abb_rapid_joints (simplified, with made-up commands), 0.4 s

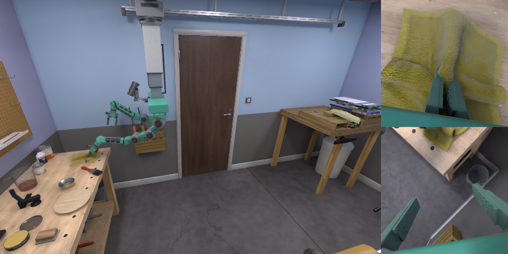R joints 6 0 88 38 141 149 -113, 540 -207 1239, 22 33 -92, 84 -54 1, 104. L joints -15 36 21 34 150 60 4, 771 70 1007, 68 0 -74, 1 -100 0, 7. Torso joints 413. Base. Camera 69 1776 1989, -22 -89 -40, -97 24 0
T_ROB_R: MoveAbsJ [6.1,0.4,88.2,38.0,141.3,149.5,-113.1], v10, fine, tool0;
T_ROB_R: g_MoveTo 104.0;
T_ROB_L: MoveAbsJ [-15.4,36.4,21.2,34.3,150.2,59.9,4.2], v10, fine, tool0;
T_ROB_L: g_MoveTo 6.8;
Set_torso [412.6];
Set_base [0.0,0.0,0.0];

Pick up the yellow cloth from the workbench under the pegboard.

T_ROB_L: MoveAbsJ [-14.3,31.7,31.6,40.9,144.4,75.9,-0.7], v300, fine, tool0;
T_ROB_L: g_MoveTo 5.5;
